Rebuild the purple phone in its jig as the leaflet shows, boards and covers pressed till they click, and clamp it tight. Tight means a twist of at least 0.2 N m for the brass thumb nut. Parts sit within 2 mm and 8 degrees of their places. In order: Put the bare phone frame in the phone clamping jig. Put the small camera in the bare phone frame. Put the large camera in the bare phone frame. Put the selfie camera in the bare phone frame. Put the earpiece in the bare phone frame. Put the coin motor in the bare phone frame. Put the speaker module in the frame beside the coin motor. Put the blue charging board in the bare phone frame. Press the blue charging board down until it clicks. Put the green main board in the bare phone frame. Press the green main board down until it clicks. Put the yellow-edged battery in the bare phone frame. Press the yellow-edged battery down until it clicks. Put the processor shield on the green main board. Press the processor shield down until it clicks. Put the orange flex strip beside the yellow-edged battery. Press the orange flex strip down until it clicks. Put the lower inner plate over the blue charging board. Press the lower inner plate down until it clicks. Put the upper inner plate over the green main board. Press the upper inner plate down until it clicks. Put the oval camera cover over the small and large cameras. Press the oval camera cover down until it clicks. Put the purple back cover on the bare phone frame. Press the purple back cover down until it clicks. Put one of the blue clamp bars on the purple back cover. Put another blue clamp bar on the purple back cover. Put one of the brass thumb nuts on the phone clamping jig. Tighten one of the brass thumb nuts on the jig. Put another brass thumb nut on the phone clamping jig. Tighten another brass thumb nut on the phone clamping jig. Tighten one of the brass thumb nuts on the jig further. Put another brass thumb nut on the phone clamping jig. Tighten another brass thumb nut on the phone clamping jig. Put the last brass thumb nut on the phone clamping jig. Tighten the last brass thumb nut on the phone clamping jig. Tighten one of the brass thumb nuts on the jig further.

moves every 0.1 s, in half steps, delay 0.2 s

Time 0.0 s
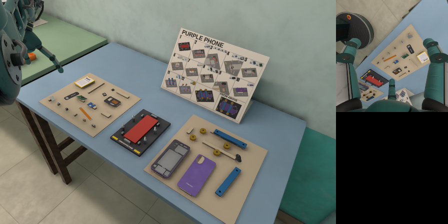C543 R389625435500600500532500595148t500416653i573542653m427542653e415548392

hold
R503502503500502500500
R521510512502510499500
R550524529506524493500
R585536545507538490500
R616548551510552488500e567578504
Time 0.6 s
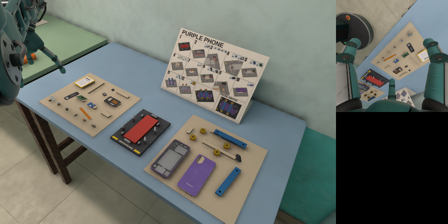C543 R393627438502600502540498592148t500416653i573542653m427542653e418549393

R642556550510562486500e582578496
R655560539510570486500
R659558524510572488500
R651550509510570488500
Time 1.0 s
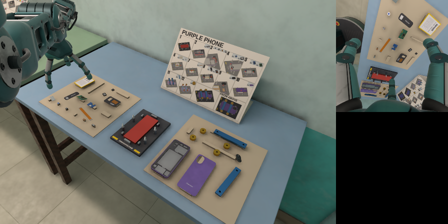C543 R421638448513599504574487566148t500416653i573542653m427542653e434565392

R634544496507562490500
R607536489506550493500
R574524488505536495500
R540512490503520497500
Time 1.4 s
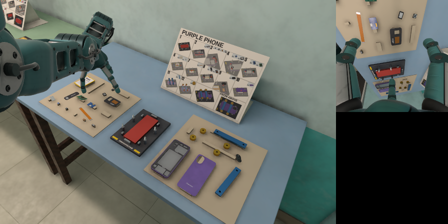C543 R450647448521598501594480526148t500416653i573542653m427542653e449580387

R516504496
hold
hold
R515500483500508500500t500501500i499500500m501500500
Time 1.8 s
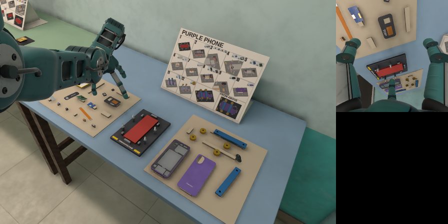C543 R455649447522598501596478517148t500416653i573542653m427542653e452583384

R533500464499518502500t500507500i494497500m506497500
R558500441503534505500t500512500i490494500m510494500
R574498427507548506500t500511500i490494500m510494500
R581500419507558506500t500509500i491495500m509495500
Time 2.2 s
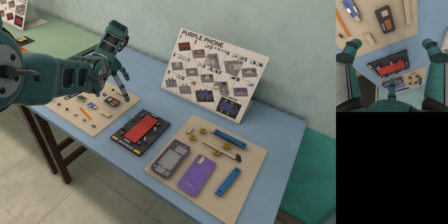C543 R462649440521598499598480505138t500423653i567539653m433539653e455593377

R575502417502562507500t500506500i491495500m509495500
R566502419500564508500t500505500i491495500m509495500
R560500419498564508500t500505500i491495500m509495500
R561500424500562506500t500507500i491495500m509495500
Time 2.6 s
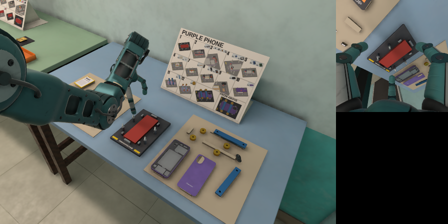C543 R478649423514599494591485462114t500433653i556532653m444532653e462606361

R560500427503562505500t500508500i496498500m504498500
R562500428505562505500t500508500i497498500m503498500
R562500428505562504500t500499500i496498500m504498500
R564502429506562502500t500510499i480489497m520489497
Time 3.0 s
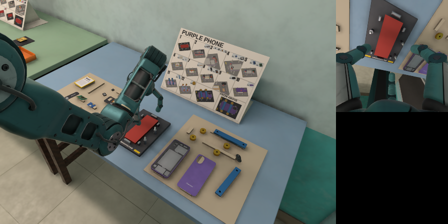C543 R490649408505600492565491425097t500442653i549528653m451528653e466613347

R564504427506562502500t500501500i499500500m501500500
R565512425508562502500i502501500m498501500
R565528425506560500500t500499500i510506501m490506501
R549550443505550497500i505503500m495503500
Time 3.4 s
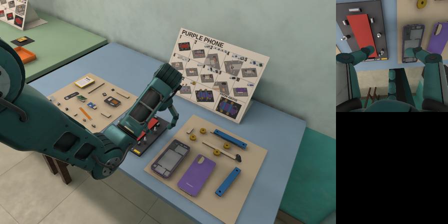C543 R504650393500600496525496403085t500445653i542524653m458524653e466618335

R528566466502540499500
R510564486502526499500
R503548497501516498500
R499526502501508498500
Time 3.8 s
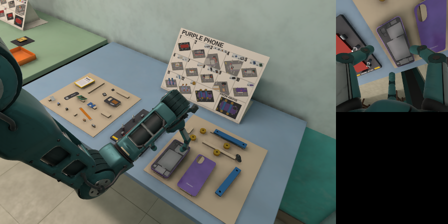C543 R511663384499600500494499400092t500446652i547527653m453527653e462621327

hold
R500500500
hold
R502502501
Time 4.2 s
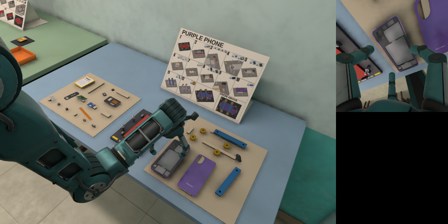C543 R511665384500600500491500400092t500446652i547527653m453527653e460622326

R506514502
R510528503
R508530502
R504524501
R502516501
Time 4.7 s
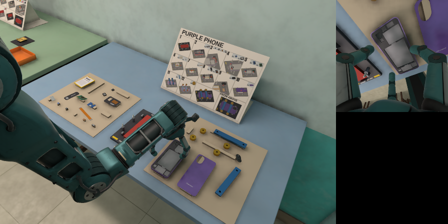C543 R513669385499600499491499400092t500446652i547527653m453527653e461622326

R500510500
hold
hold
hold
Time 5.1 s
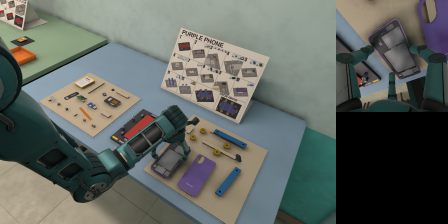C543 R513672385500600500492500400092t500446652i547527653m453527653e461622326

Rt500506500i495497500m505497500
Rt500511500i491495500m509495500
Rt500504500i495497500m505497500
Rt500505499i491495499m508495499
hold
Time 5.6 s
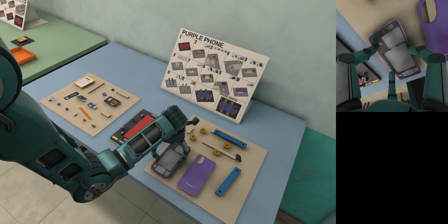C543 R513671385500600500492500400083t500452653i545526653m457525653e461622326

hold
R500494500
R500486500
R500470500
R497456503
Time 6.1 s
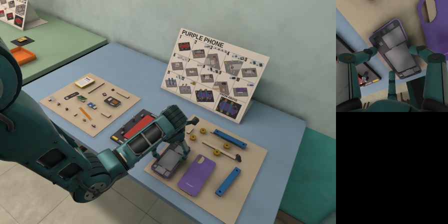C543 R513670385500600500492499400081t500453652i545526653m459524652e461622326

R481434522
R462420546
R441442571
R428474588
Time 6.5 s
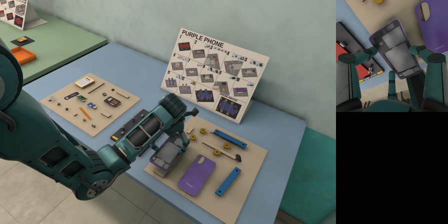C543 R509658389500600500491500400081t500453652i545526653m459524652e462621329

R419494596
R419500596
R428508586
R441514571
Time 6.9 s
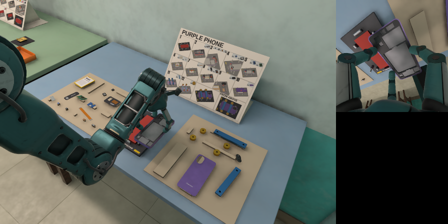C543 R493655408500600499492499400081t500453652i545526653m459524652e459619338

R460526545
R479530523
R492522506
R500508500
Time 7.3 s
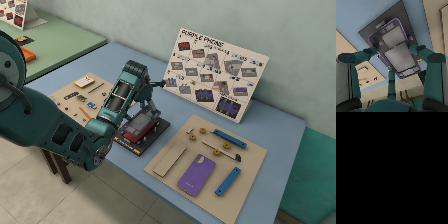C543 R483659419500600499491499400081t500453652i545526653m459524652e457618343

hold
hold
R499516502501500498500
R499530504501502498500
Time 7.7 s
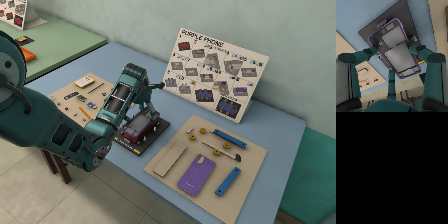C543 R483660419500600500492500400081t500453652i545526653m459524652e456618343

R499532502
R501522502
R500516500
R500512500
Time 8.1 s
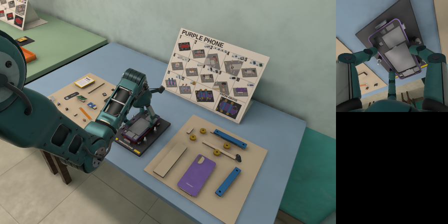C543 R483667420501600500491500400081t500453652i545526653m459524652e456618342

R500510500
R500508500
R500506500
R500504500498500499500
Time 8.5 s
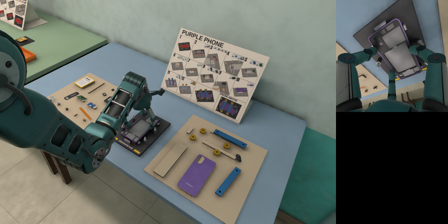C543 R483668419501600500491500400081t500453652i546526653m459524652e456618342

hold
hold
R500500500
hold
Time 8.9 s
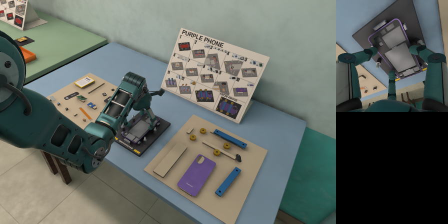C543 R483669419501600499491499400081t500454652i546526653m459523652e456618342

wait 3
Rt500501500i492495499m503498499
Rt500496501i496498500m499501500
Rt500493501i501500500m495503500
Rt500493500m494504500
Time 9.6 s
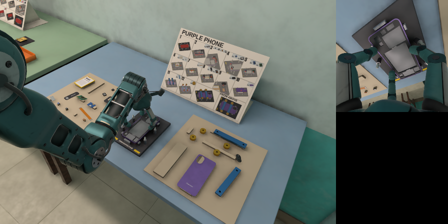C543 R483669419501600499491499400081t500453652i546526653m459524652e456618342

Ri502501500m494503500
Rt500498500m497502500
hold
hold
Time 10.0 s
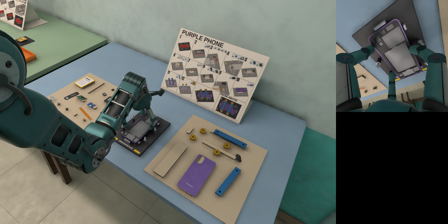C543 R483669419501600499491499400091t500446653i547527653m453527652e456618342

R500496500
R500488500
R500472500
R500456500
R500452500
R500456500502500501500
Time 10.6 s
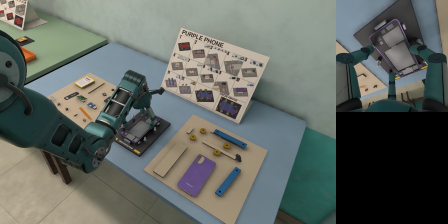C543 R483665419501600499491499400092t500446653i547527653m453527652e456618342

R500472500
R500488500
R500498500499500502500
hold
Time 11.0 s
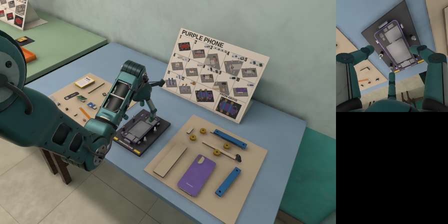C543 R483657419501600500491500400092t500446653i547527653m453527652e456618343

hold
hold
Rt500497501i503502501m498501501
Rt500488502i510506502m490506502
Rt500478501i519511501m481511501
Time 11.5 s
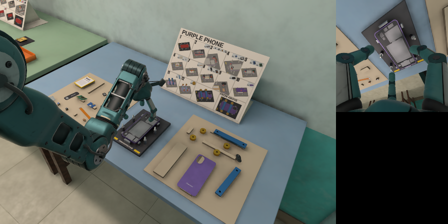C543 R483657419500600500491500400093t500445653i547527653m453527653e457617343

Rt500478500i522513499m478513499
Rt500483498i517510498m483510498
Rt500490498i509505498
Rm497502499
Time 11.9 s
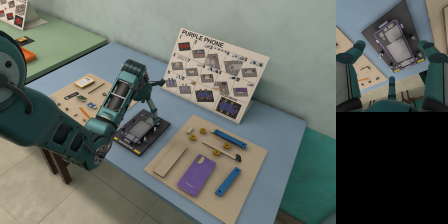C543 R483657419500600500491500400144t500420654i570540653m430540653e457617343

hold
Rt500502500i499500500m501499500
R500496500t500514500i494497500m506497500
R500490500t500513500i490494500m510494500
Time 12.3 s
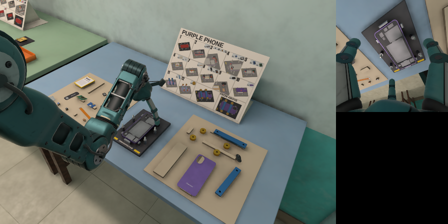C543 R483657419500600500491500400148t500416652i573542653m427542652e457617343

R500490500t500510500i490494500m510494500
Rt500506500i491495500m510494500
Rt500505500i491495500m510494500
Rt500504500i491495500m510494500
